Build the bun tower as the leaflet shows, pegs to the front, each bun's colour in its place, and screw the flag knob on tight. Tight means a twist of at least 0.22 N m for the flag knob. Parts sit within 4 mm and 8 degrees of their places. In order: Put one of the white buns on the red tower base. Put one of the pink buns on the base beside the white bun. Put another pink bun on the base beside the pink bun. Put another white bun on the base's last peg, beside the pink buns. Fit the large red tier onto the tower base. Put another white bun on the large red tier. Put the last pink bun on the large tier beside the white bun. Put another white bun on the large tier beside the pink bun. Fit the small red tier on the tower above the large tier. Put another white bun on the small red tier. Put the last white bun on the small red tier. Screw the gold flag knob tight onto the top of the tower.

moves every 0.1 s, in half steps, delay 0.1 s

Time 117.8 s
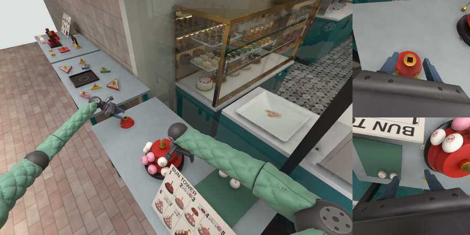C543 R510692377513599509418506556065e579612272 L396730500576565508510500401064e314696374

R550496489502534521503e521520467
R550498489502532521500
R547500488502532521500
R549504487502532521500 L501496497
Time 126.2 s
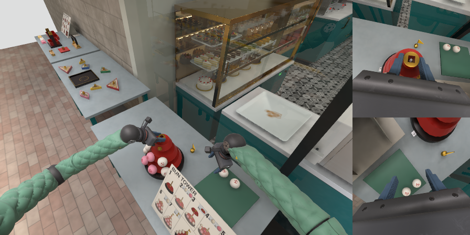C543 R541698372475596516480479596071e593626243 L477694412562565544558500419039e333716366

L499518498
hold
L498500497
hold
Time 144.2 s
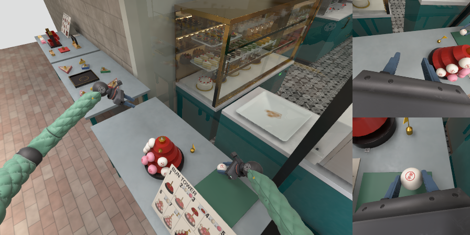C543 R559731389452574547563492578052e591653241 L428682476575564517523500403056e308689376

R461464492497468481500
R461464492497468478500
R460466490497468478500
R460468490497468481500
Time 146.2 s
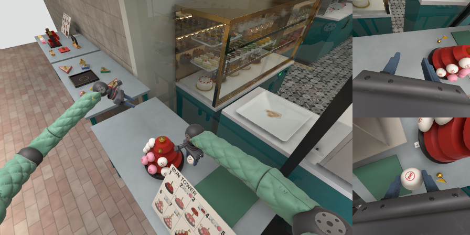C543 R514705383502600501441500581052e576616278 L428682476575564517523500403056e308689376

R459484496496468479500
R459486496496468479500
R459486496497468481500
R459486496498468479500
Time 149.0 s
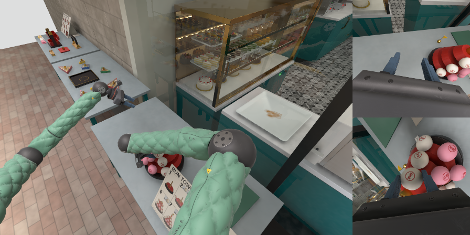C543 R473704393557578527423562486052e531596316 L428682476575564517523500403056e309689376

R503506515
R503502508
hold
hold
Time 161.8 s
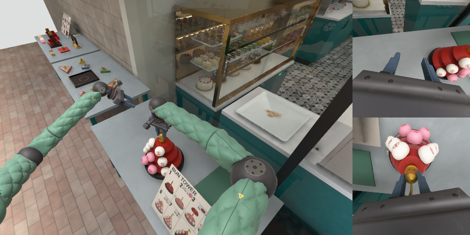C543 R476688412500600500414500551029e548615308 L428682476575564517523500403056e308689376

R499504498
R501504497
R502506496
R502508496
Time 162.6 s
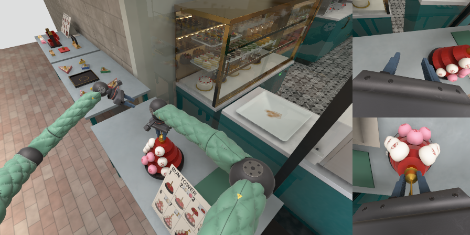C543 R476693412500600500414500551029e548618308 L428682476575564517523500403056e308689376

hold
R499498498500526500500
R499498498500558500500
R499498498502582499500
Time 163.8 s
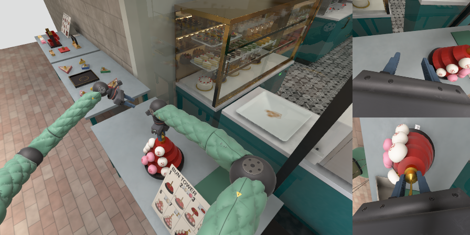C543 R476693412500600500561500579029e547613309 L428682476575564517523500403056e309689376

R498498497500610500500
R498498497500608500500
R498498497500608500500e481498515
R498498497498608501500
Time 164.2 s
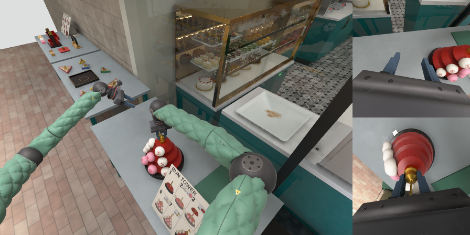C543 R476693412500600500600500509029e546610309 L428682476575564517523500403056e308689376

R498498497498606501500
R498498497500610500500
R498498497500608500500e480492513
R498498497500608500500
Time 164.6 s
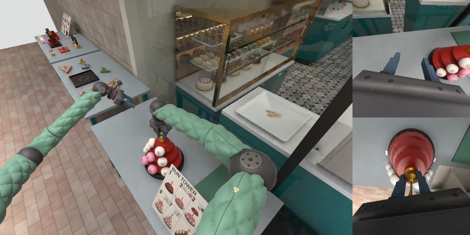C543 R476693412500600500575500433029e545606309 L428682476575564517523500403056e308689376

R498498497500608500500
R498498497500606500500
R498498497500606500500
R498498497500608500500
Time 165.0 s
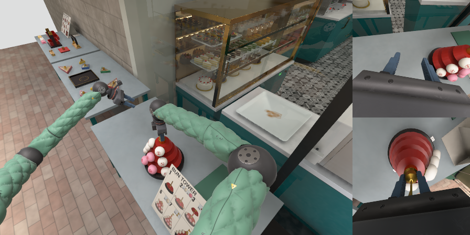C543 R476693412500600500503500400029e544602309 L428682476575564517523500403056e309690376

R498496497500600500500e478492514
R498496497500562500500
hold
hold
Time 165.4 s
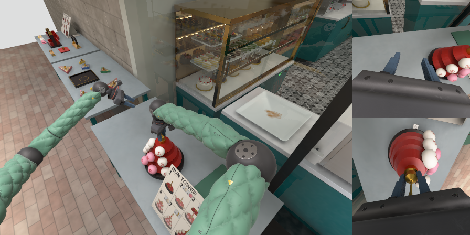C543 R476693412500600500447500415029e542598310 L428682476575564517523500403056e309689376

hold
R498498497500500500540
R498498497500500500540
R499496498500500500540
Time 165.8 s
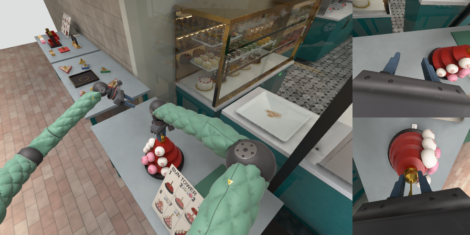C543 R475693412500600500447500415054e542598310 L428682476575564517523500403056e308689376

R502496499501500502540
R502496496501500502528
hold
hold
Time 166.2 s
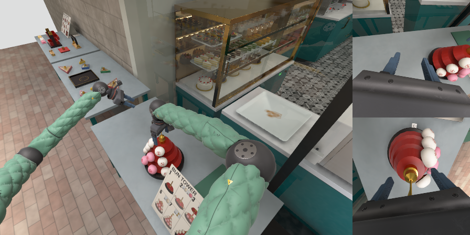C543 R475693412500600500447500415097e542598310 L428682476575564517523500403056e308689376

hold
R501496497500488500500
R501496497500462500500
R501498497500436500500
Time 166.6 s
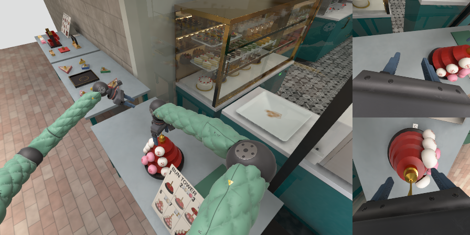C543 R475693412500600500459500409097e543599309 L428682476575564517523500403056e309689376

R501498497500416500500
R501498497500404500500
R499498496500400500500
R499498496502400499500e492528513
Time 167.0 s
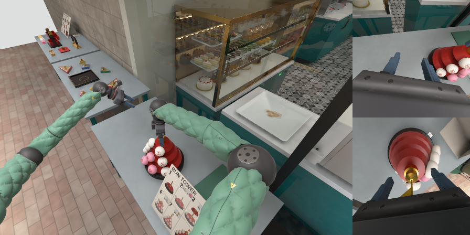C543 R476693412500600500527500404097e544604309 L428682476575564517523500403056e309689376

R501496497502402499500
R501496497500398500500
R502498496500400500500
R502496496501400502500
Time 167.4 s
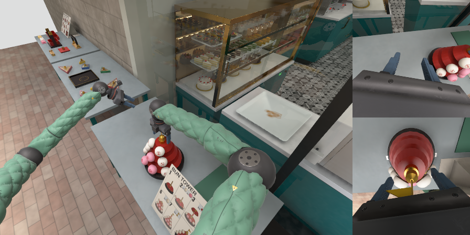C543 R475693412500600500586500449097e546608309 L428682476575564517523500403056e308689376

R501498497501400502500
R501498497500400500500e489524512
R501496497500400500500
R499496496500400500500
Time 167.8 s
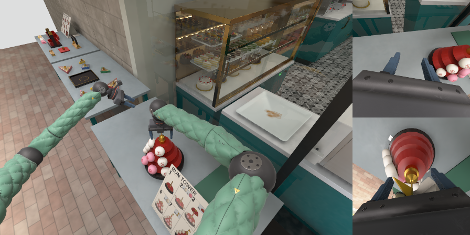C543 R475693412500600500597500523097e546611309 L428682476575564517523500403056e309689376

R499498496500400500500
R501496497501400502500
R503496498501400502500
R502498496502402499500e491518508
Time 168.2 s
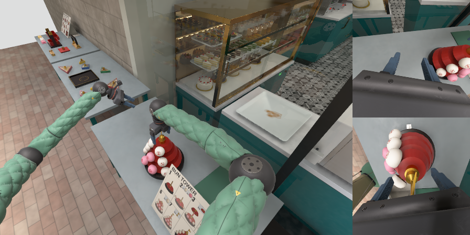C543 R476693412500600500554500584097e548614309 L428682476575564517523500403056e309689376

R499498496502400499500
R498496497500398500500
R499496498500402500500
R501498497500402500500
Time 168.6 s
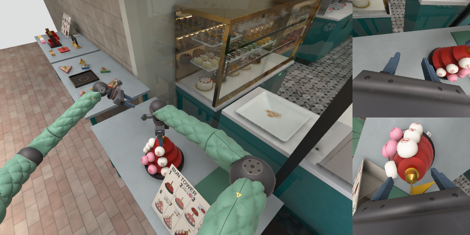C543 R475693412500600500481500598097e548616309 L428682476575564517523500403056e308689376

R502498496500402500500
R501496497500400500500e488516510
R501496497500400500500
R501496497500400500500
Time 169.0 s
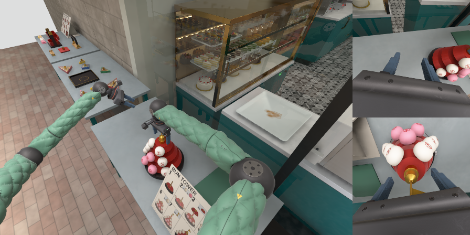C543 R475693412500600500418500558097e548618309 L428682476575564517523500403056e309689376

R501496497500400500500
R501496497500402500500
R499498496500400500500e488516510
R499498496500424500500
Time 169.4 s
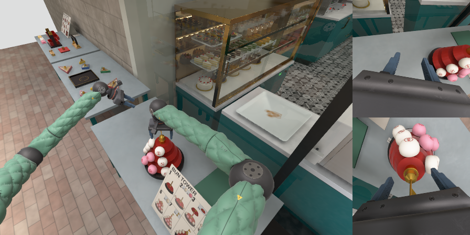C543 R475693412500600500401500485097e548620308 L428682476575564517523500403056e309689376

R501496497500464500500
hold
hold
R501498497500500500460
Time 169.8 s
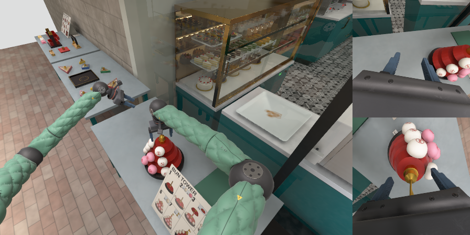C543 R475693412500600500405500469097e548620309 L428682476575564517523500403056e308689376

R501498497500500500460
R499496496500500500460
R499496496501500502460
R501496497501500502460
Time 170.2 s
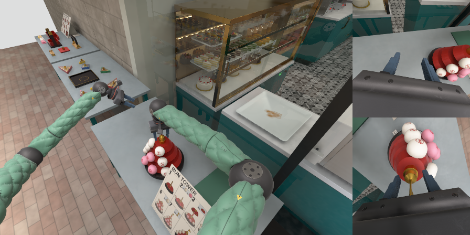C543 R475693412500600500405500469038e548620308 L428682476575564517523500403056e309689376

R502496496500500500462
R499496496
hold
hold
hold
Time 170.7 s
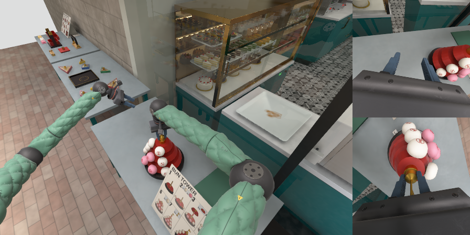C543 R476693412500600500405500469028e549620308 L428682476575564517523500403056e308689376

R499496496500526500500
R499496496500554500500
R499496496500576500500
R499496496500594500500e484500513
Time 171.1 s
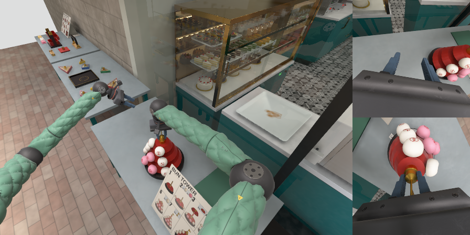C543 R476693412500600500400500504028e549620308 L428682476575564517523500403056e308689376

R499496496500600500500
R498496497500600500500
R498496497500600500500
R498496497500602500500
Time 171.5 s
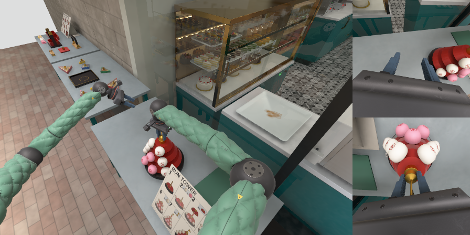C543 R476693412500600500430500572028e548618308 L428682476575564517523500403056e308689376

R498496497500602500500
R498496497500600500500e483498514
R498496497498600501500
R498496497498600501500
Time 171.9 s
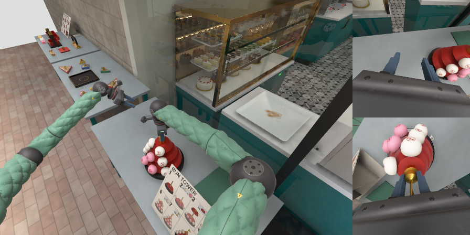C543 R476693412500600500500500600028e548615308 L428682476575564517523500403056e308689376

R498496497500602500500
R498496497500600500500
R498496497500602500500e481496515
R498496497500602500500
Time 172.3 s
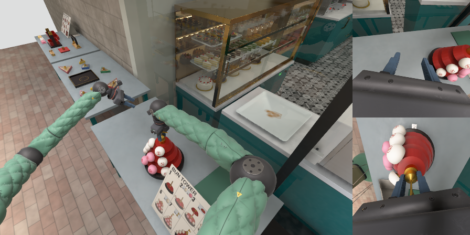C543 R476693412500600500569500572028e547613309 L428682476575564517523500403056e308689376

R498496497498600501500
R499496498498600501500
R499496498500604500500
R499496498500602500500
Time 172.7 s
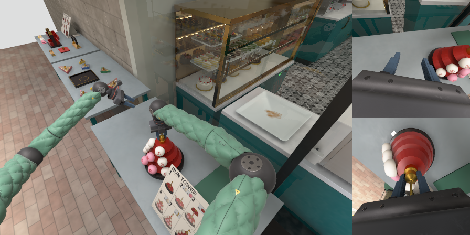C543 R476693412500600500600500505028e547611309 L428682476575564517523500403056e308689376

R499496498500602500500e483494511
R499496498500602500500
R499496498500600500500
R499496498500600500500
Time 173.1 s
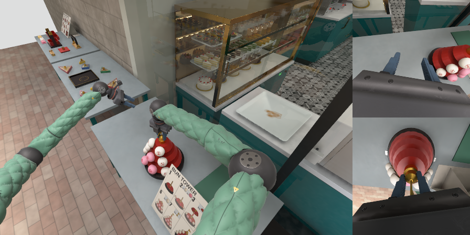C543 R476693412500600500575500434028e546607309 L428682476575564517523500403056e309689376

R499496498500600500500
R499496498500602500500
R499496498500602500500e478490514
R499496498500600500500
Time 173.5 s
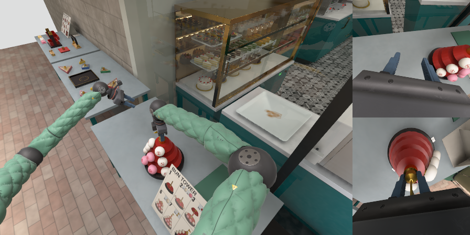C543 R476693412500600500509500400028e544603309 L428682476575564517523500403056e309689376

R499496498500602500500
R499496498500596500500
R499496498500560500500
hold
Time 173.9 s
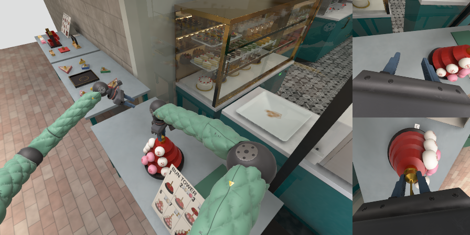C543 R476693412500600500448500415028e543599310 L428682476575564517523500403056e309689376

hold
R499496496500500500500
hold
R498496497500500500540
R498496497500500500540
R501496497500500500540
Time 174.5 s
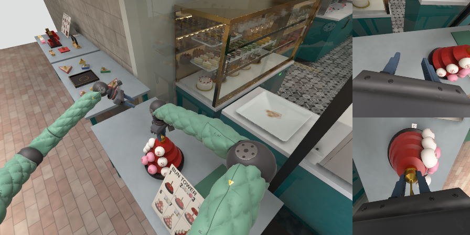C543 R475693412500600500447500415047e542599310 L428682476575564517523500403056e308689376

R503496498500500500538
hold
hold
hold
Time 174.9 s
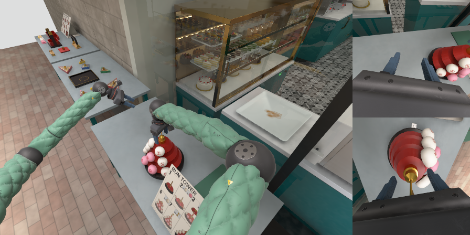C543 R475693412500600500446500416096e542599310 L428682476575564517523500403056e309689376

hold
R499498496500494500500
R499498496500474500500
R501496497500450500500
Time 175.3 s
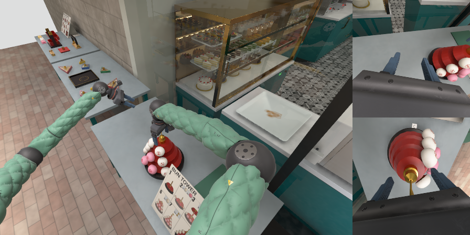C543 R475693412500600500454500411096e543600310 L428682476575564517523500403056e309689376

R502496496500426500500
R502498496500408500500
R501498497500400500500
R501498497500400500500
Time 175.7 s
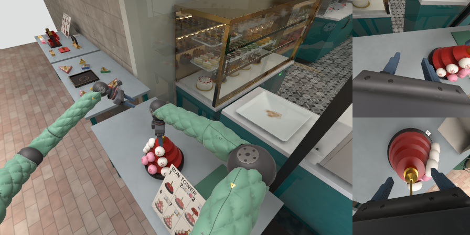C543 R476693412500600500508500400096e544603309 L428682476575564517523500403056e309689376

R498496497501400502500e492528513
R499496496501398502500
R501496497502400499500
R501498497502400499500
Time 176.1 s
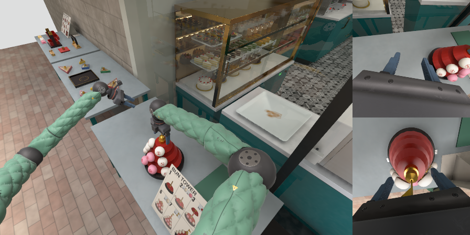C543 R475693412500600500581500441096e545607309 L428682476575564517523500403056e308689376

R501498497501402502500
R502498496501400502500
R502496496500402500500
R501496497500400500500e487522513
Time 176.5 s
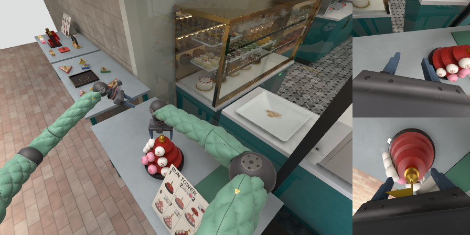C543 R476693412500600500599500513096e547611309 L428682476575564517523500403056e309689376

R499498498500400500500
R501496497500398500500
R499496496501400502500
R502496496501402502500
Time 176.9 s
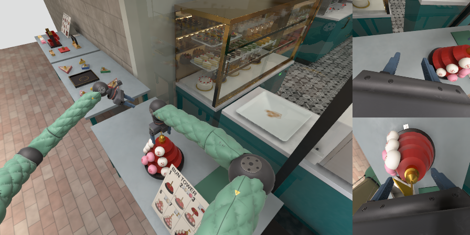C543 R475693412500600500562500578096e547614309 L428682476575564517523500403056e308689376

R502498496502400499500
R501498497502406499500e488514510
R498496497500444500500
R499496498500480500500
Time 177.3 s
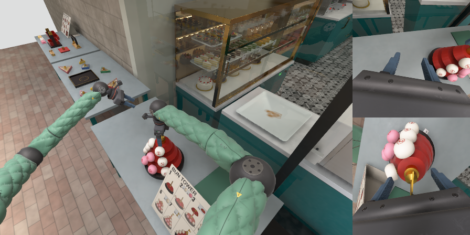C543 R475693412500600500505500600096e548615309 L428682476575564517523500403056e308690376

R501496497
R502496496500502500460
R501496497500502500460
R501498497500500500460
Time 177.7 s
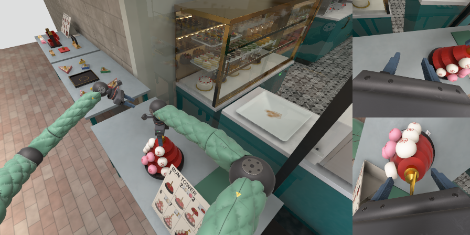C543 R475693412500600500504500600096e548615309 L428682476575564517523500403056e309689376

hold
R501496497500500500460
R499496496500500500460
R499496496501500502460
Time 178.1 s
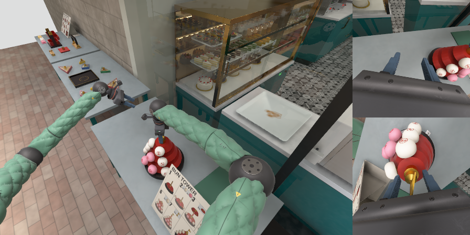C543 R475693412500600500503500600046e547615309 L428682476575564517523500403056e309689376

R501496497501500502465
hold
hold
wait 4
R501496497500526500500
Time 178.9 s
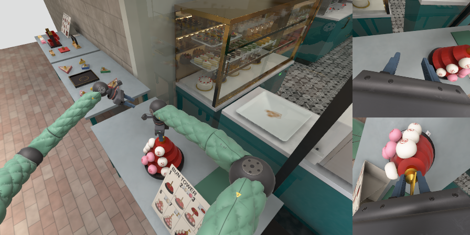C543 R475693412500600500503500600028e548615309 L428682476575564517523500403056e309689376

R501496497500554500500
R501496497500576500500
R501496497500592500500
R502496496500598500500
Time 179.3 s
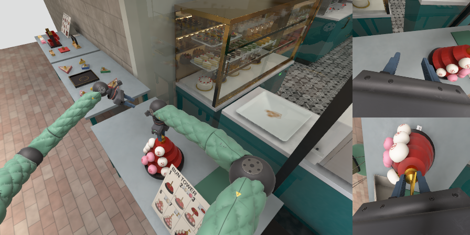C543 R475693412500600500555500583028e547614309 L428682476575564517523500403056e309689376

R501496494500600500500
R501496494500602500500e483496514
R499496496499602498500
R499496496499600498500
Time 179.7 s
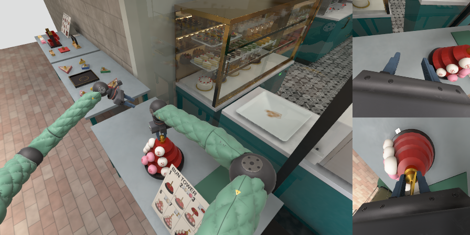C543 R476693412500600500598500522028e547611309 L428682476575564517523500403056e308689376

R498496494500598500500
R498496494500598500500
R498496494500600500500e481498515
R498496494500602500500
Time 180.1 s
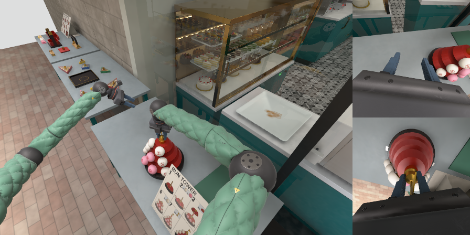C543 R476694412500600500586500449028e546608309 L428682476575564517523500403056e308689376

R497496495498602501500
R497496495498600501500e482494512
R497496495500598500500
R495496496500598500500
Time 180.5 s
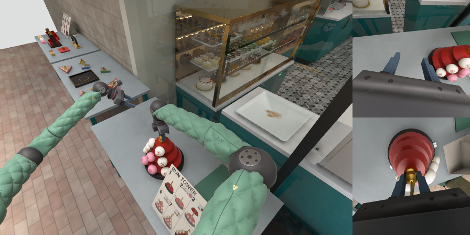C543 R476694412500600500526500404028e545604309 L428682476575564517523500403056e308689376

R495496496500600500500
R495496496500602500500
R496496498500594500500
R496496498499558503500
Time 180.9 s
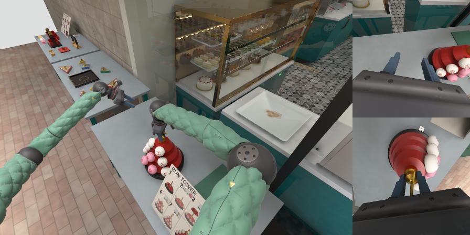C543 R476694412501600500453500411028e543600310 L428682476575564517523500403056e308689376

R496496498501518502500
hold
hold
R496496498501500502540
R496496498501500502540
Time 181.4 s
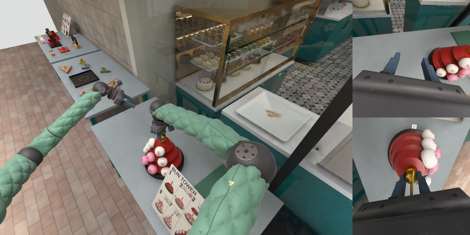C543 R476694412500600500446500416028e543600310 L428682476575564517523500403056e308689376

R496496498501498502540
R501498497500498500540
R504498495500500500532
hold
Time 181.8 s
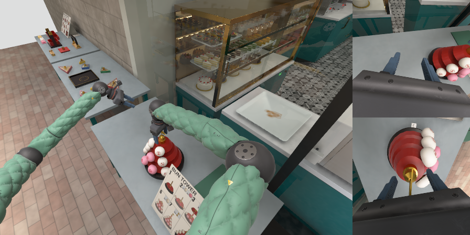C543 R475694412500600500446500416093e543600310 L428682476575564517523500403056e308689376

R502496496500496500500
R501496497500474500500
R499498498500448500500
R501498497500424500500
